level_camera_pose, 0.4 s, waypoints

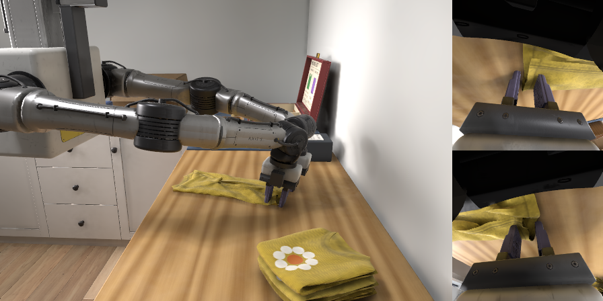R 127 411 854, -14 99 6, 91 16 -39, 28. L 173 411 951, -15 99 6, -91 -16 39, 28. Base. Camera 427, 0 31 95, 100 1 0
R532603464486599506591516461028 L543603488485599506409484539028 B500500500

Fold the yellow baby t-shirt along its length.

R532603464486599506591515461024 L543603488486599506409484539024
